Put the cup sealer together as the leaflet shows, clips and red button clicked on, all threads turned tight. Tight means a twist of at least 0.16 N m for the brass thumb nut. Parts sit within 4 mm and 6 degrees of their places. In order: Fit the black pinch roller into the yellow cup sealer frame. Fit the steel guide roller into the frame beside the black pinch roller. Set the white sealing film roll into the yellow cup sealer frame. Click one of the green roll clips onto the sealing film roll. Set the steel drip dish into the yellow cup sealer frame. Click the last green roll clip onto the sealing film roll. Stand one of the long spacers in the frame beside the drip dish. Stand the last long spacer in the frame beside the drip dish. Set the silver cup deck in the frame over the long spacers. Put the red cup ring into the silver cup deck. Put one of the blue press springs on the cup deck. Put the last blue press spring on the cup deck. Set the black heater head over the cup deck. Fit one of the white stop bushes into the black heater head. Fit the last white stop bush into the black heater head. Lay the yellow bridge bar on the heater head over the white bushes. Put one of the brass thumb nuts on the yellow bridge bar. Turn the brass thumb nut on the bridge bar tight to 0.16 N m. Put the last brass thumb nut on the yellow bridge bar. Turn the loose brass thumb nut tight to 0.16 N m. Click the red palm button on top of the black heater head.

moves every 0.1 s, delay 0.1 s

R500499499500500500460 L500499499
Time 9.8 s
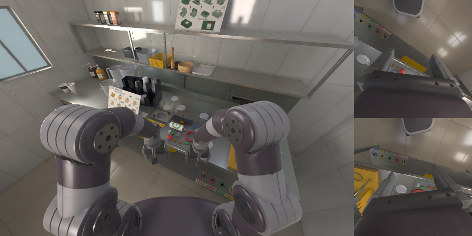C544 R526660328500600501400500501094e537545290 L472652328500600499400500501094e459542284

R494504506500492500460 L488499497500495500500
R486513518500480500474 L469498495500487500500
R477520527500475500500 L456497493501482500500
R470522531500477500500 L453497493501482500500
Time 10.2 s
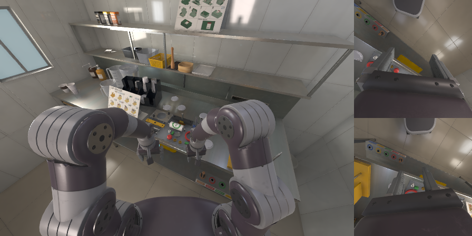C544 R522664334500600500402500482048e534548295 L464651327500600500401500488094e456541283

R465524531500481500500 L465498494500486500500
R463526532501484500500 L484499496
R463527533501486501500 L497499498
R463526533501487501500
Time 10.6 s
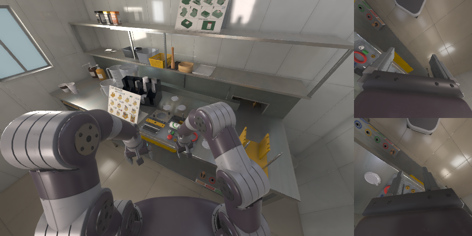C544 R508674347501600499410501456048e526559308 L453651325501600500404501473094e452540279

R462527533501486501500 L501499498500500501500
R462526532501486501500
R461526531501485501500
R462525530501483501500
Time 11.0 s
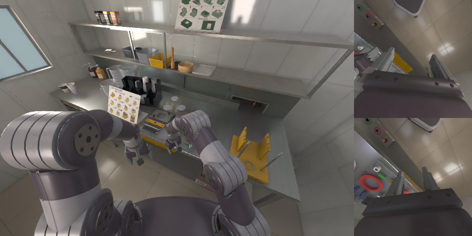C544 R491686362501600499421500439048e515576319 L453651325500600500404500473094e452540279

R463523526501479501500
R465521522501474501500
R475515514501478501500 L501499499
R489506505501489501500
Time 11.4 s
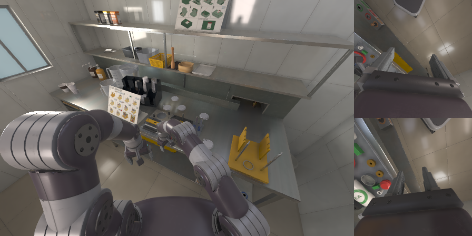C544 R476696372501600499445500417048e506596324 L453651325500600500404500473094e452540278

hold
hold
hold
R501499500
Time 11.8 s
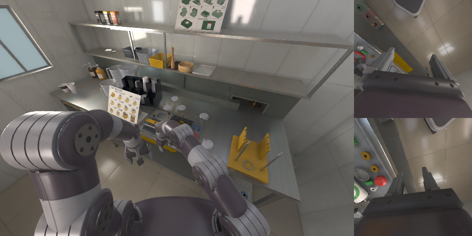C544 R475697373501600500449500414048e505600325 L453651325500600500404500473094e452540279

hold
R501498500 L501499499
L502498498
hold
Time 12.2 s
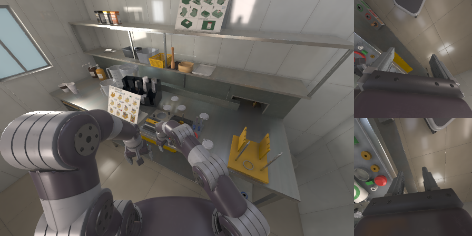C544 R475696373500600500449500414048e505600325 L453651325500600500404500473094e452540279

L501499499
hold
B501501500
B507504500
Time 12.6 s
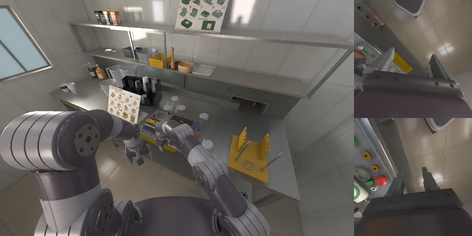C544 R475696373500600500449500414048e505600325 L453650325500600500404500473094e452540279

B518509500
B531515500
B541520500
B549524500
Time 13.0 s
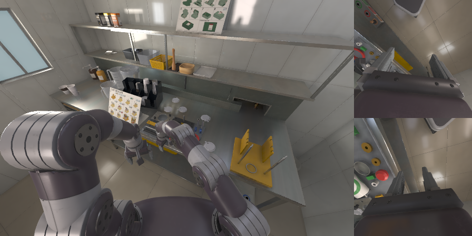C544 R474696374500600501449501414048e505600325 L452650326500600501404500473094e452540279

B554527500
B556527500
B555527500
B553526500
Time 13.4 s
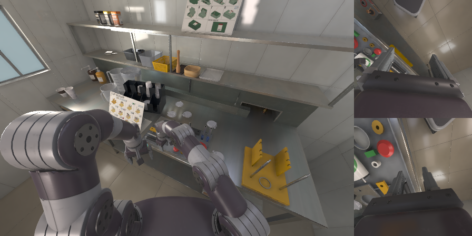C544 R475697373501600500449500414048e507600321 L453651325500600500404500473094e454540275

B546523500
B537518501
B526513501
B514507500
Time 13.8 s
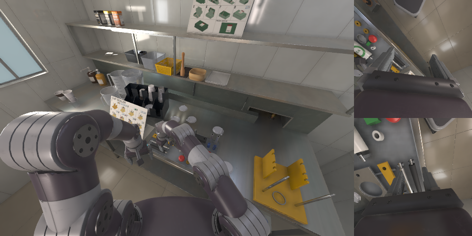C544 R475697372501600500449500414048e507599321 L453651324500600500404500473094e454540275

B508504504
B513506518
B522510532
B526512535
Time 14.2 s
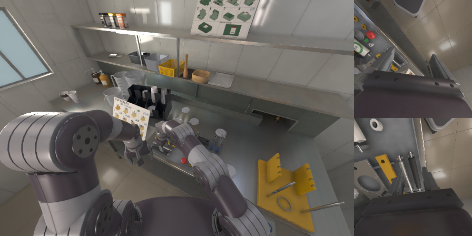C544 R474695374500600501449501414048e505599326 L452650325500600501404500473094e452540280

B519509524
hold
hold
hold
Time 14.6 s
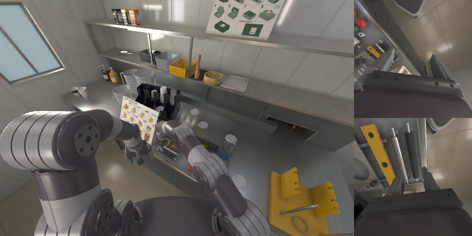C545 R476698371501600499449500414048e507600321 L454651323501600499404500473094e454540275

hold
hold
hold
hold
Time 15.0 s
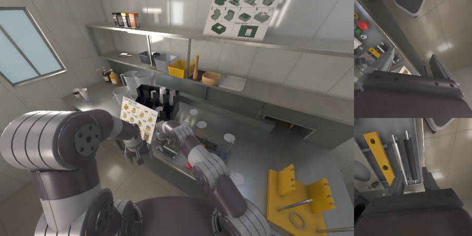C544 R475696374500600500449500414048e505600326 L453650325500600500404500473094e452540280

hold
hold
hold
R504520498500501501486
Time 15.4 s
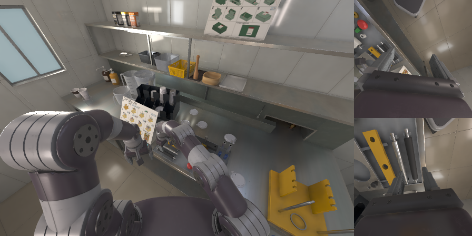C544 R475696373500600500449500414048e505599325 L453650325500600500404500473094e452540279

R507541499
R506543499
R503534499501500501500
R501523498 L501499498
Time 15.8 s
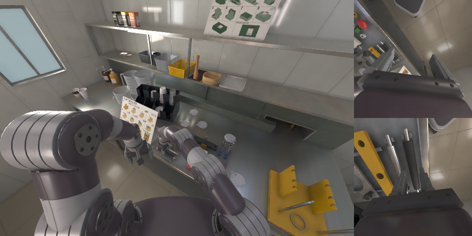C544 R477711373500600500448499414034e505609326 L453651325500600500404500473094e452540278

R501514497
R501507498
hold
hold
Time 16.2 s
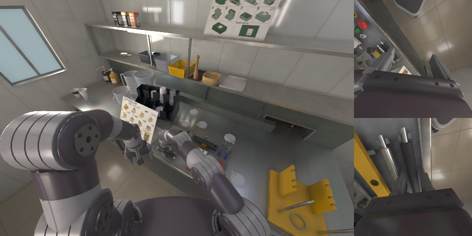C544 R477717373499600500448500414034e505615327 L453651325500600500404500473094e452540279

R500499500500500500485
hold
hold
R501498499
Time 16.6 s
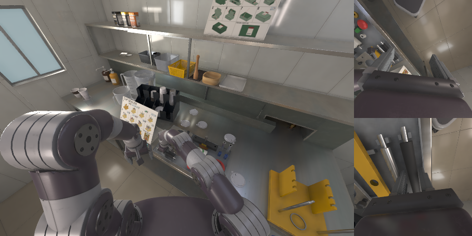C544 R477717373499600500448500414034e505616327 L453651325500600500404500473094e452540279

hold
hold
hold
hold
R501499499500500500494
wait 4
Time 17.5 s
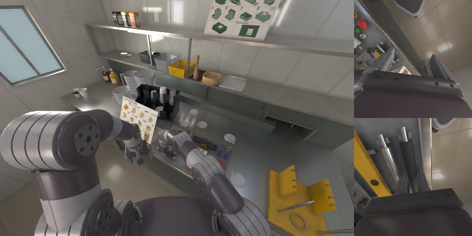C544 R477717373499600500448500414023e505615327 L453651325500600500404500473094e452540279

R501499498
hold
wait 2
R500485499
R502471498500501500500
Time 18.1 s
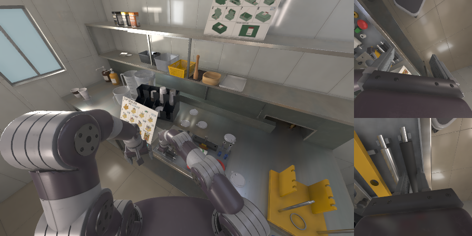C544 R477717372499600500448500414023e505615327 L453651325500600500404500473094e452540279

R512462496500504500500
R524461493500507500500
R541470489500512500500
R555482485500517500500
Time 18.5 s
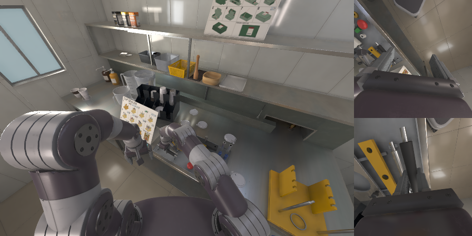C544 R481703371499600501444500417023e508599326 L453651325500600500404500473094e453540279

R562488483500520500500
R563489483500520500500
R563489483499519500500
R562489483499519500500
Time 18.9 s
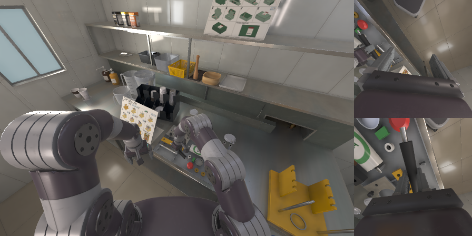C544 R502698366498600502426500433023e521584325 L453651325500600500404500473094e452540279

R561490483500520500500
R561490483500521500500
R558490487500523500500
R554490492500526500500
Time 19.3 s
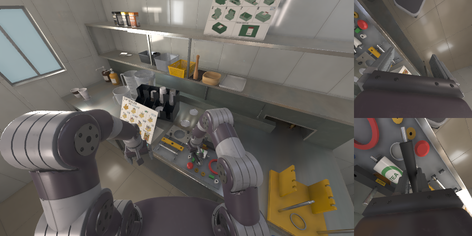C544 R531693358497600503409498460023e537575323 L453651325500600500404500473094e452540279

R548490497501530500500
R544490500501533501500
R543490501501534502500
R542490499502534502500
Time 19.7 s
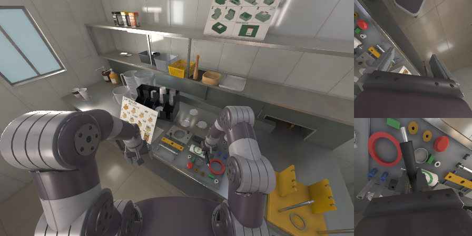C544 R552689356497600505400497501023e551571320 L453650325500600500404500473094e452540279

R543490497502535501500
R543490495501535501500
R543490493501534502500
R542490491502534502500
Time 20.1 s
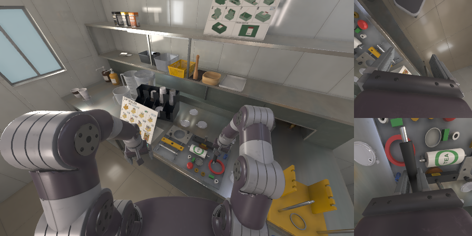C544 R570686356497600509414493550023e562568317 L452650325500600500404500473094e452540279

R542490489502534502500
R542490487502534502500
R541490485502534502500
R542490483502533502500
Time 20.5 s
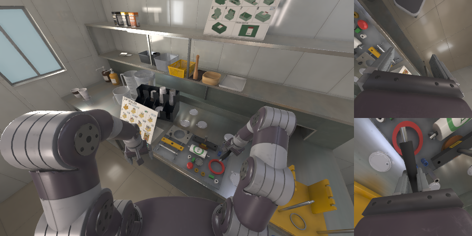C544 R588682351498599513448488585023e572566311 L452650325500600500404500473094e452540279

R545489480501530502500
R549489476501527501500
R553489474501524500500
R556488472501523500500
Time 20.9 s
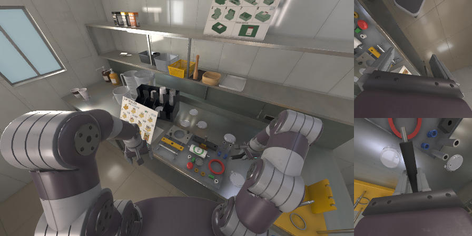C544 R607678343501599515491485598023e582564303 L452650325500600500404500473094e452540279

R557488472501522500500
R557489471501521500500
R556489471501521500500
R556489471500521500500
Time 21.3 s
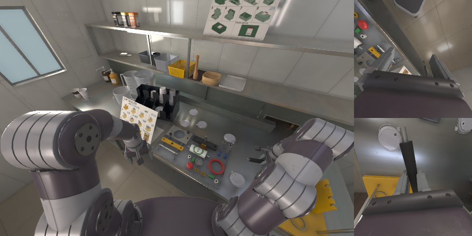C544 R631673332505599516523483596023e592564294 L452650325500600500404500473094e452540279

R555490471500519500500
R551492471500515500500
R546496471501509499500
R541500472
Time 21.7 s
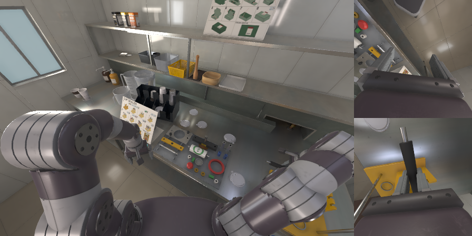C544 R654670319507599515549483586023e602569287 L452650325500600500404500473094e451540279

R539502472500501499500
R538503472
R538503472
R536503473
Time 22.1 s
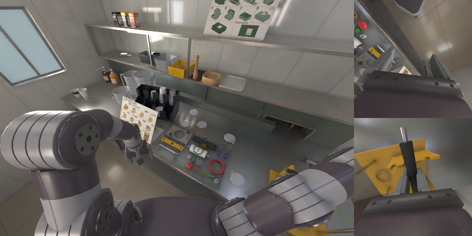C544 R671671308508598515552483584023e611577280 L452650325500600500404500473094e451540279

R524502481
R511500491
hold
R499498500
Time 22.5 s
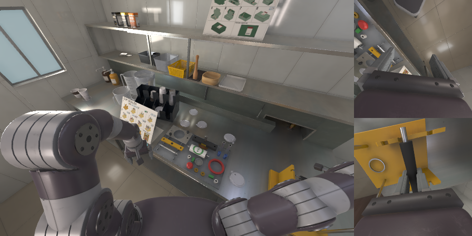C544 R682672300508598515551483584023e616584276 L452650325500600500404500473094e451540280

hold
hold
hold
hold
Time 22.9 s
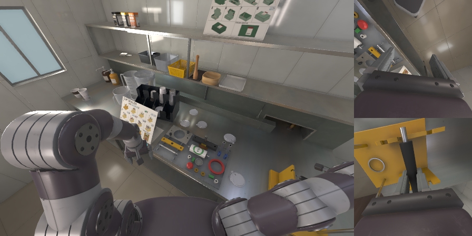C544 R682672300509598515551483584023e617585276 L452650325500600500404500473094e451540279

hold
R497498500
hold
hold
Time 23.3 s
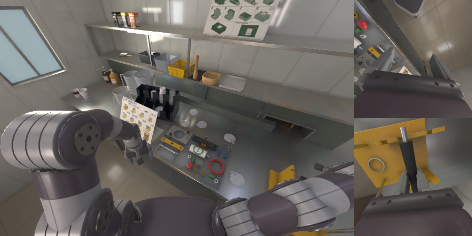C544 R682672300509598515551483584023e617584276 L452650325500600500404500473094e451540279

hold
R496508497
R494518496500500499500
R495518497
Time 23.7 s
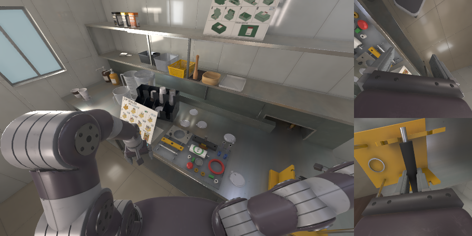C544 R681674300509598515551483584023e617585276 L452650325500600500404500473094e451540279

R497512498
R499508499
R498509500
R498509500
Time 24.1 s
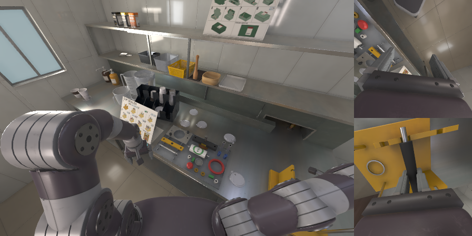C544 R680680299510598515551482584023e617587276 L452650325500600500404500473094e451540279

R498508499
R498505499
hold
hold
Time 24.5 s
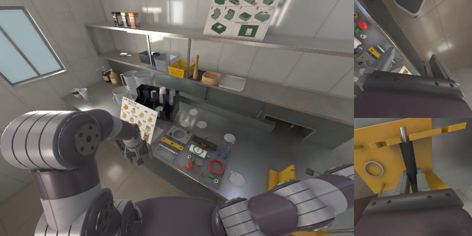C544 R681684299510598515551482584023e618589276 L452650325500600500404500473094e451540279

hold
R498500499500500501515
hold
hold
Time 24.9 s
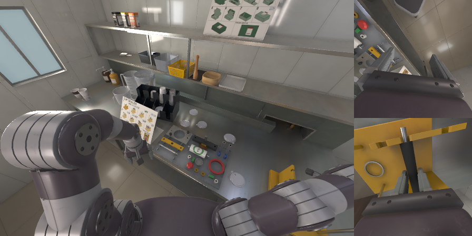C544 R680684299509598515551483584038e618590276 L452650325500600500404500473094e451540279

hold
R499495500
R498482498
R495468496
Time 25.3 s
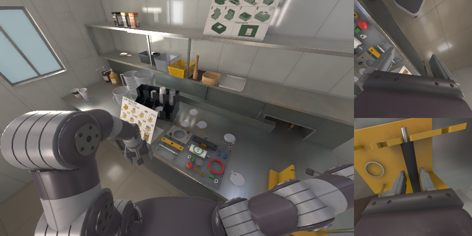C544 R680683299509598515551483584038e618590276 L452650325500600500404500473094e451540279

R486460501
R477459510500499500500
R467468519500496500500
R458479525500492500508
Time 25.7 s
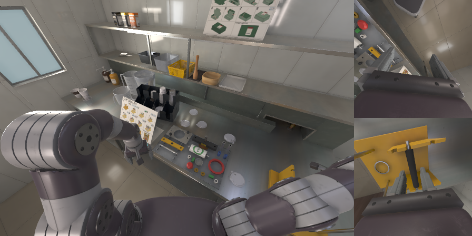C544 R674667301510598515550482585038e612577277 L452650325500600500404500473094e451540280

R451492529499487500500
R447502531499484500500
R444508532499482500500
R444508531499481500500
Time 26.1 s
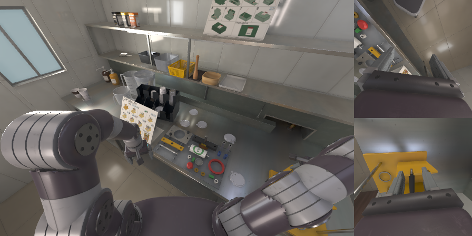C544 R653665314508598516533483593046e601565282 L452650325500600500404500473094e452540279

R443508530499481500500
R444508530499482500500
R444509531499481500500e479493522 Le500501500
R444508531499481499500
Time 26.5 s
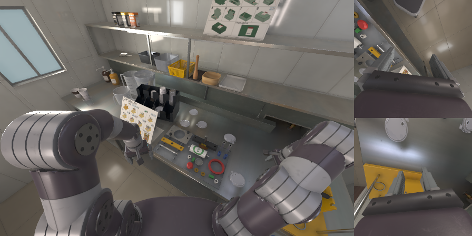C544 R630669327505599515506485599046e591561290 L452650325500600500404500473094e452540279

R446508530499480499500
R448509529499477499500
R453508527498473498500
R458508524498469496500
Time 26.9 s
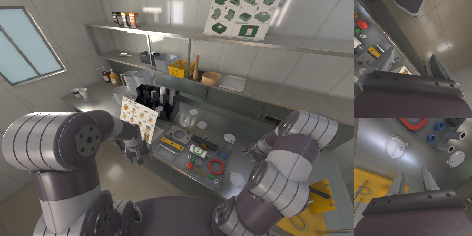C544 R609674340503599514475487596046e582560299 L452651325500600500404500473094e452541279

R460509521498466495500
R459509519497466496500
R459508518497466496500
R459508516497466495500
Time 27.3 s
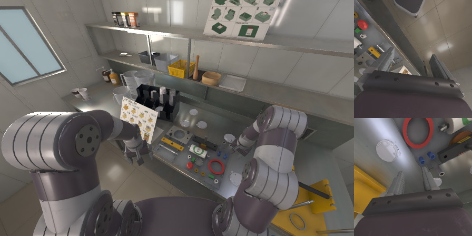C544 R592678349504599510432495573046e573562308 L452651325500600500404500473094e452541279

R458509514497466495500
R458508512498467495500
R458508509498467495500
R457509507497466495500
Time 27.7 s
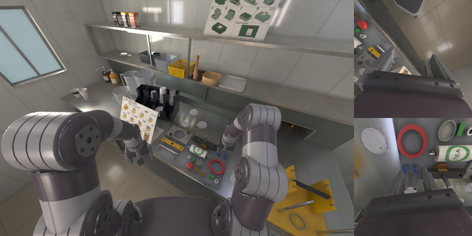C544 R574681356508599509405505531046e562565314 L452651325500600500404500473094e452541279

R457508506497467496500
R456508505497467496500
R455508506498470496500
R450509508499473496500
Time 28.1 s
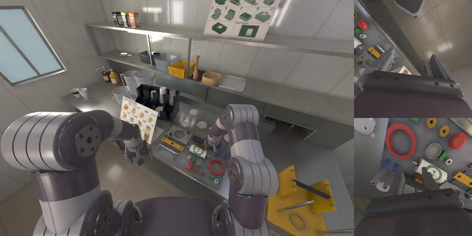C544 R558685358510599508401511489046e550568318 L453651325500600500404500473094e452541279

R446508510499478498500
R442508513499481499500
R440508515500483500500
R439508516500483500500
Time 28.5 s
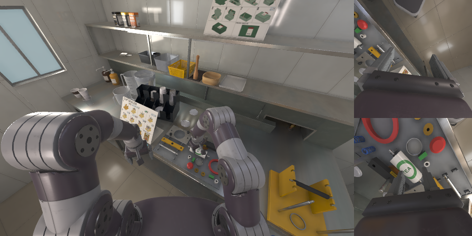C544 R532689364512599510414516452046e535573321 L453651325500600500404500473094e452541279

R440507516500483500500
R440507516500483500500
R439508515500483500500
R440508515500484500500
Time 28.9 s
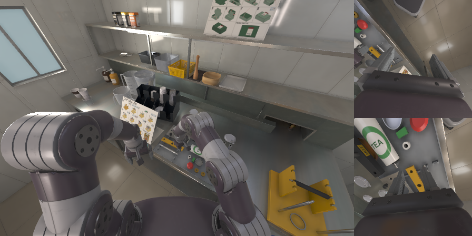C544 R506693371511599512429516432046e520581323 L453651325500600500404500473094e452541279

R439508516500483500500
R443507515501484500500
R462505510501490500500
R483502504500496501500
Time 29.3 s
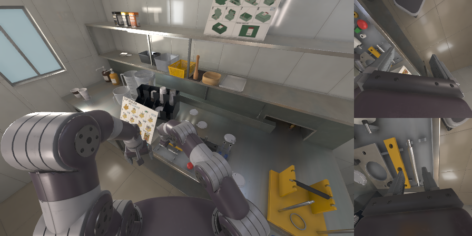C544 R482696377509598515447517417046e507595323 L453651325500600500404500473094e453541278

R496500502
R500498500501499501500
hold
R501499499
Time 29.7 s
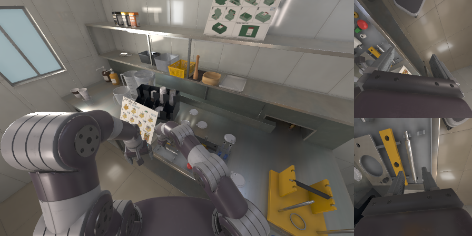C544 R479697378509598515450517415046e504598323 L453651325500600500404500473094e452541279

hold
hold
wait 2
R502499499
R503499499
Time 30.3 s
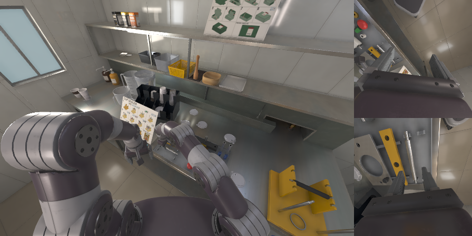C544 R479697378508598515449517415046e504598323 L453651325500600500404500473094e452541279

hold
hold
R505520503500501500486
R508540507
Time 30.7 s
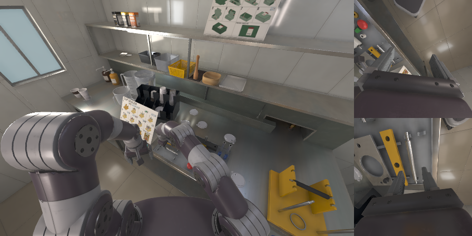C544 R480697379508598515449517416046e505597323 L453651325500600500404500473094e452541279

R508543507500501500500
R505533505
R503524502
R502515501
